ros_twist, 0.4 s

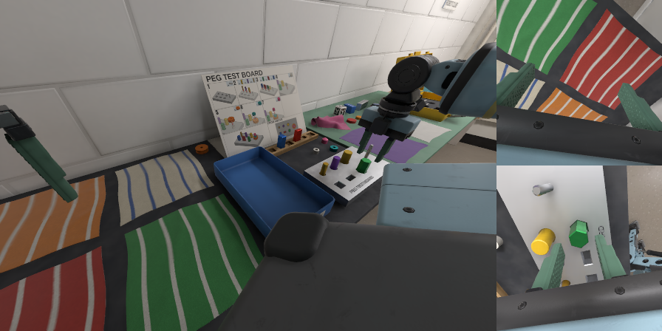R 153 -619 94, 2 -2 -100, -93 36 -2, 41. L 432 -2 239, 0 0 -100, 0 100 0, 110. Base. Head -54 37. Camera 199 -71 368, 46 -65 -60, -81 -58 0

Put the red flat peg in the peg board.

right_twist: {linear: {x: 0.103, y: -0.039, z: 0.055}, angular: {x: 0.01, y: 0.01, z: 0.00}}
right_gripper: {position: 0.041}
left_twist: {linear: {x: 0.000, y: 0.000, z: 0.000}, angular: {x: 0.00, y: 0.00, z: 0.00}}
left_gripper: {position: 0.110}
cmd_vel: {linear: {x: 0.000, y: 0.000}, angular: {z: 0.000}}
head: {pan: 0.00, tilt: 0.00}
